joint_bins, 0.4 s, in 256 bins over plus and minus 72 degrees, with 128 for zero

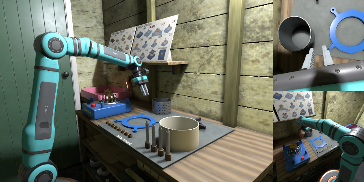R joints -11 8 98 -24 72 -92, 746 43 151, 13 -37 -92, -94 -33 0, 23. Camera 25 -885 391, 56 81 -18, 82 -58 -4

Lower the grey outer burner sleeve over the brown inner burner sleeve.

135 131 130 120 114 115 53
